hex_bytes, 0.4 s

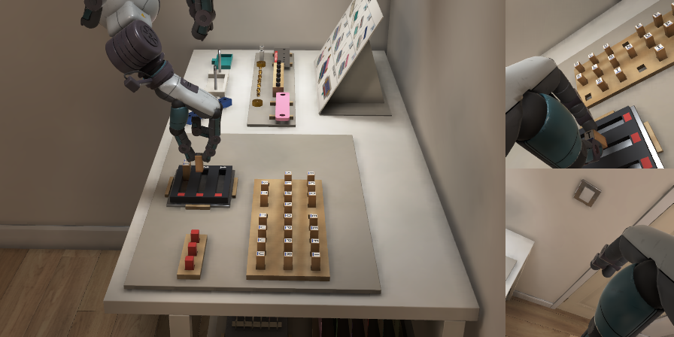R -132 247 900, 0 100 0, 98 0 -21, 119, tips 21 -14 152, 30 130 154, 6 130 155. L -114 664 1386, 1 100 1, -100 1 -5, 2, tips 21 -41 153, 25 -72 155, 9 -56 79. Camera 768, 0 45 89, 100 1 0

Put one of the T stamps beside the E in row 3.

8018018008008008000008008008008008008008008008006C9955934800800800FFF800800800800800800800800800
